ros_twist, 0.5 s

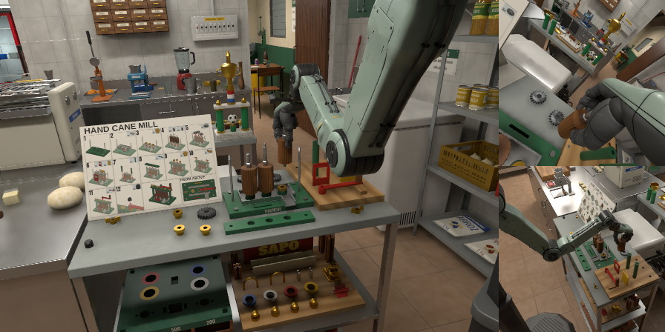R 634 -303 145, 1 -1 -100, 89 -45 1, 41, tips 19 25 148, 32 85 150, 8 86 150, -13 51 68. Camera -122 492 515, 71 -59 -39, -66 -75 -5

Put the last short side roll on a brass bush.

twist: {linear: {x: -0.122, y: 0.155, z: -0.007}, angular: {x: 0.01, y: 0.01, z: 0.14}}
gripper: {position: 0.026}
thumb: {thumb_x: 0.000, thumb_y: 0.000, thumb_z: 0.000}
index: {index_x: 0.000, index_y: 0.000, index_z: 0.000}
middle: {middle_x: 0.000, middle_y: 0.000, middle_z: 0.000}
ring: {ring_x: 0.000, ring_y: 0.000, ring_z: 0.000}
